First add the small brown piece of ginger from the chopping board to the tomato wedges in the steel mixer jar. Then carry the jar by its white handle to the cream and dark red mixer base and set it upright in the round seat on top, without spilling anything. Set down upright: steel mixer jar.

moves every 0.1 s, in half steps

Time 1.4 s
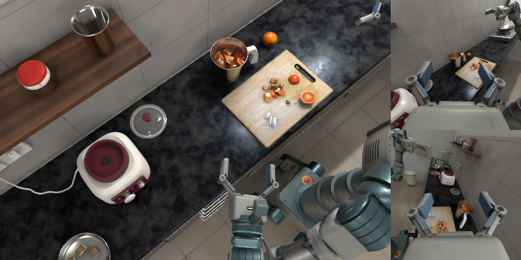C569 R600664404409507458458469585096e704716419 L528673297508508599598517491096e544744234

R502498499 L502498499
L494504505498498501500
L483514515496496500500
L470528530490492498500
L459540544488488497500
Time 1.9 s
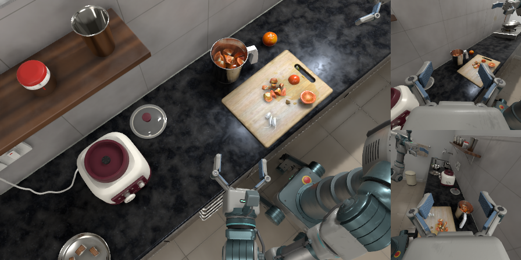C569 R600664404409507458458469585096e704716419 L523677302504512599598516494096e544744234

L456550557485488496500
L457558568482486495500
L465562575482484495500
L476562578485484496500
L487562582486486498500e498510523
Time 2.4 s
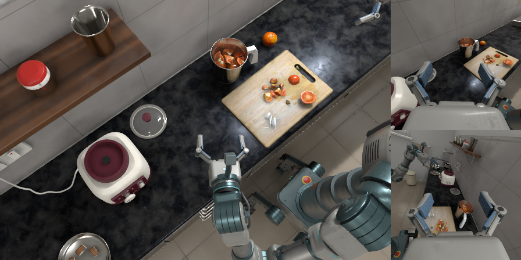C569 R600664404409508459458469585096e704716419 L513694322493526596599512504096e544745235

L497560586488488497500e496510533
L507558588489488496500e499512538
L516556588489490496500e500514545
L526554585489490496500e501516553
L534550584489490496500e505518560
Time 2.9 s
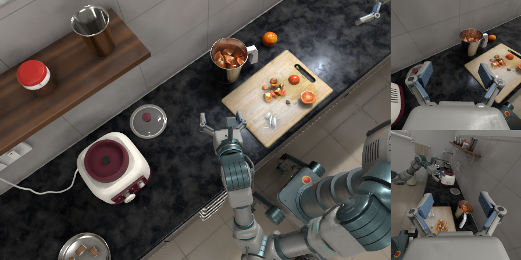C569 R600664404409508459458469585096e704716419 L516709345486536592599509512096e544748246

L545546583490490498500e510520566
L553544581490490498460e517522572
L564540576489490496460e523522575
R503496496 L572534570489490496460e531522576
L580528563491492495460e536520578
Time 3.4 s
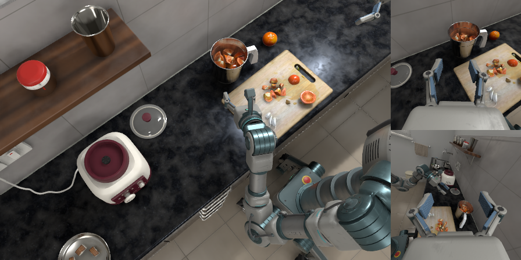C569 R600664404409507458458469585096e705716419 L532720366479545587598507520048e549754265

L585524556491492495474e541518576
L582520545492492497500e536512565
L571510532494492496500e465476528
L561508524494494496500e365412497
L550514516494494496500e323356497
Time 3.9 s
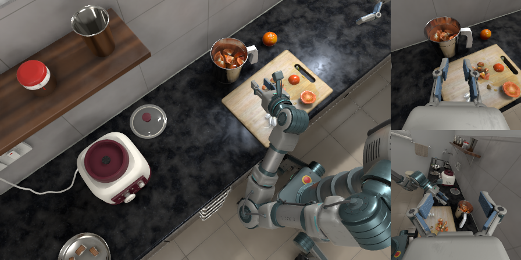C569 R601664405409507459458469585096e705716419 L551724377475551583597506525033e543749276

L546522507493492495500e349338523
L548522503493490495500e402358550
L557522499490490494500e449392569
L573530494488490493500e486428585
L582538482487488491500e513462587
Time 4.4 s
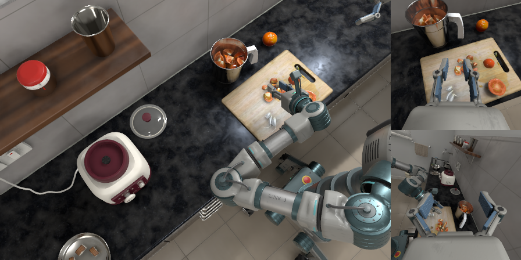C569 R600664404409507458458469585096e705716419 L570733378471559575594503534033e521718291

L580544468487486491500e529488577
L571544459487486491500e534504561
L561542452488488493500e532512547
L549534454490490494500e526504539
L533526464493492495500e518492531
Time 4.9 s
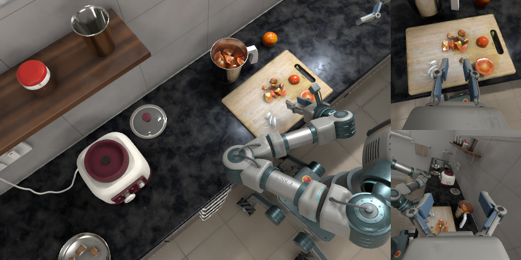C569 R600664404409507458458469585096e704716419 L587744368467568565590500544033e528718306

L520514477496494495500e507482523
L507506488e501480515
L502500495e498482510
Le497482508
hold
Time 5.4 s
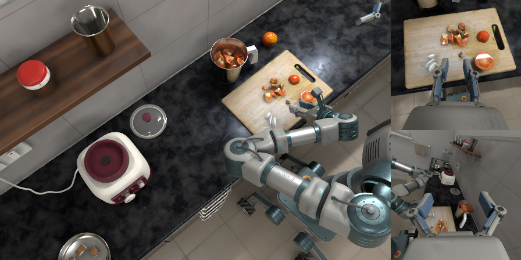C569 R600664404409507458458469585096e704716419 L588746366467570564589500546033e529713311

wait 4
L500496496
hold
L500496496
hold
hold
L499506512e500478513
L498518528e500462522
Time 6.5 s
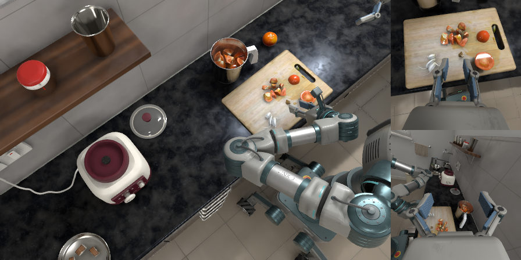C569 R600664404409507458458469585096e704716419 L588746367467570564589500546033e528711312

L496526542e505456529
L496532546e509456531
L496534538e508466525
L496532524e509488514
L495528512500500500500e506504504
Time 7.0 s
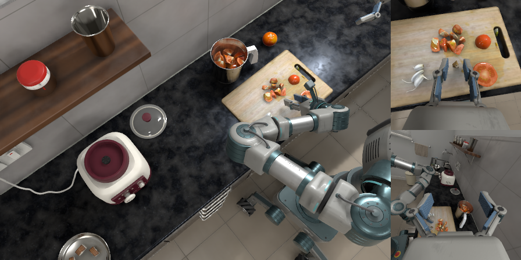C569 R600664404409507458458469585096e705716419 L588755377467570563589500546033e530702318

L495522504e504510500
L498514501
hold
hold
hold
L501496497502500499476
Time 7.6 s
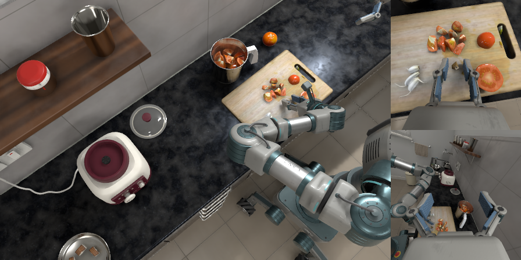C569 R600664404409507458458469585096e704716419 L587759378467570563589500546033e531704318

hold
hold
hold
hold
hold
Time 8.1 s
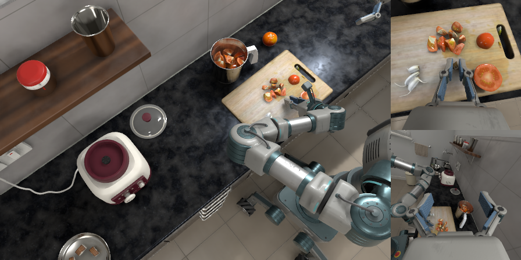C569 R600664404409507458458469585096e704716419 L587759378467570564589500546013e531704318

L494492501500500500496
L485480505500500500504
L474460510
L463442516
L455428522
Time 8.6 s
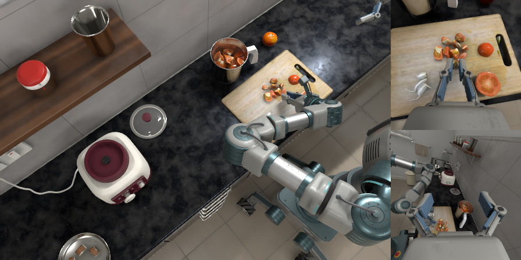C569 R600664404409507458458469585096e704716419 L583754381467570564589500546013e527699316

L448420525503500501500e472438478
L444416527e473434476
L442416528503502501500
L439420530505502502500
L435424532505502502500
